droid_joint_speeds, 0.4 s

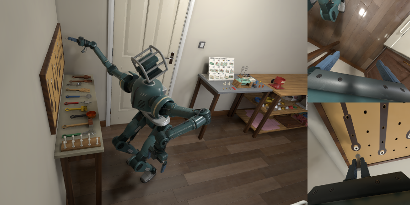R joints 149 102 -86 57 106 -46 -48, 302 -834 410, 90 -35 26, 36 93 0, 11. L joints 19 114 -27 114 109 -76 12, 317 471 57, 0 0 -100, 0 100 0, 110. Torso joints 239. Base. Camera 907 923 961, -61 -58 -54, -75 64 15

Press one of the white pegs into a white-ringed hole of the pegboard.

[-0.02, -0.14, -0.12, -0.22, 0.15, 0.06, -0.14, 1.00, 0.00, 0.00, 0.00, 0.00, 0.00, 0.00, 0.00, 0.00, 0.000, 0.000, 0.000, 0.000]
